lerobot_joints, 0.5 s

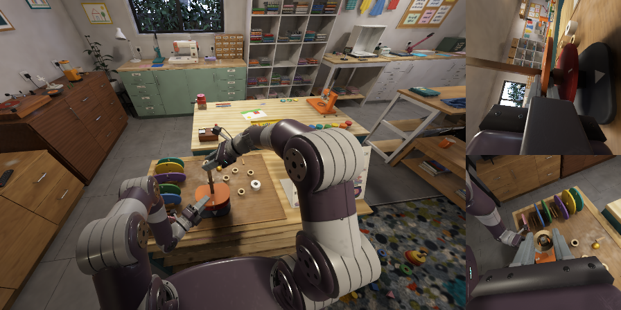R joints -8 4 24 98 -116 -51 -108, 457 27 332, 20 74 -65, 97 -26 0, 36. L joints 7 39 60 98 -52 -101 -103, 423 56 120, 71 -70 0, -1 0 -100, 13. Torso joints 642. Base. Camera 24 -11 783, 71 -10 -69, -14 -99 0
{"right_j1.pos": -8.2, "right_j2.pos": 3.8, "right_j3.pos": 24.1, "right_j4.pos": 98.1, "right_j5.pos": -116.2, "right_j6.pos": -51.4, "right_j7.pos": -108.1, "right_grip.pos": 38, "left_j1.pos": 6.6, "left_j2.pos": 39.0, "left_j3.pos": 60.0, "left_j4.pos": 98.5, "left_j5.pos": -52.4, "left_j6.pos": -100.8, "left_j7.pos": -103.4, "left_grip.pos": 14, "t1.pos": 642.4, "forward.pos": 0.0, "left.pos": 0.0, "turn_left.pos": 0.0}

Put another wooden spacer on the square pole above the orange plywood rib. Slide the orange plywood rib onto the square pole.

{"right_j1.pos": -8.2, "right_j2.pos": 3.8, "right_j3.pos": 24.1, "right_j4.pos": 98.0, "right_j5.pos": -116.3, "right_j6.pos": -51.5, "right_j7.pos": -108.1, "right_grip.pos": 0, "left_j1.pos": 6.6, "left_j2.pos": 41.8, "left_j3.pos": 60.4, "left_j4.pos": 95.8, "left_j5.pos": -52.2, "left_j6.pos": -100.9, "left_j7.pos": -103.9, "left_grip.pos": 0, "t1.pos": 642.4, "forward.pos": 0.0, "left.pos": 0.0, "turn_left.pos": 0.0}
